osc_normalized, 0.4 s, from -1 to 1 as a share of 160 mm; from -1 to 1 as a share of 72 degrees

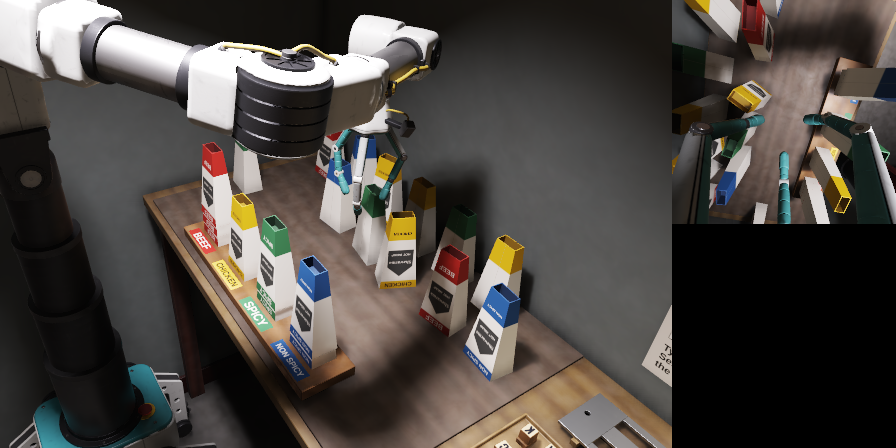R 518 -314 1036, -2 0 -100, -96 28 2, 68, tips 0 -41 199, 35 20 200, -35 20 199. Base. Camera -37 -1039 1616, 46 67 -58, 84 -55 3

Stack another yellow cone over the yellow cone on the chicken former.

[0.386, -0.049, -0.181, 0.002, -0.004, 0.178, 0.22, 0.000, 0.000, 0.000, 0.000, 0.000, 0.000, 0.000, 0.000, 0.000, 0.000, 0.000, 0.000]
